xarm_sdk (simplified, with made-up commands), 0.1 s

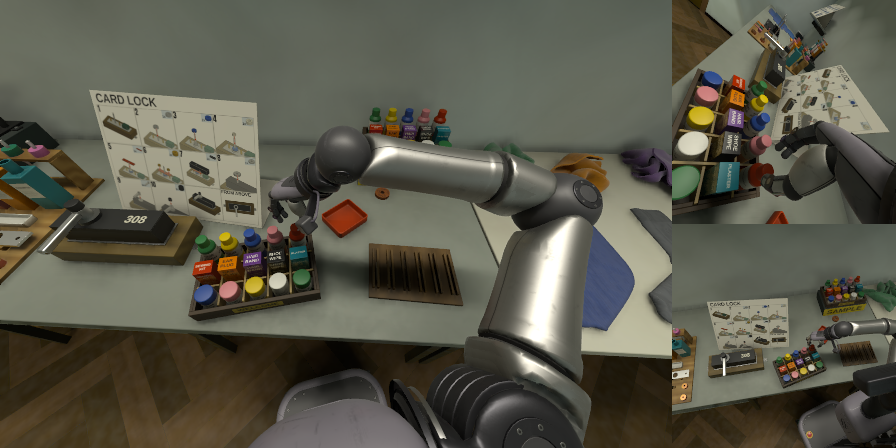R 419 6 149, 0 3 -100, 68 73 2, 32, tips 12 17 104, 20 61 106, 5 61 105, -8 34 55. Base. Head -13 52. Camera 125 -18 494, 60 -13 -78, -22 -98 0
arm.set_servo_cartesian([418.5, 5.9, 149.0, 178.6, -1.3, 137.3])
arm.set_gripper_position(336)
arm.move_thumb(12.3, 16.8, 104.3)
arm.move_index(19.8, 61.4, 105.5)
arm.move_middle(4.8, 61.1, 105.1)
arm.move_ring(-8.3, 33.7, 55.1)
base.move(0.0, 0.0, 0.0)
head.move(-12.6, 51.7)

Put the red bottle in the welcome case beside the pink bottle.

arm.set_servo_cartesian([377.0, 16.4, 195.6, 178.8, -1.2, 137.3])
arm.set_gripper_position(337)
arm.move_thumb(12.4, 16.1, 104.4)
arm.move_index(19.8, 61.3, 105.6)
arm.move_middle(4.8, 61.6, 105.1)
arm.move_ring(-8.4, 33.7, 54.3)
base.move(0.1, 0.1, 0.0)
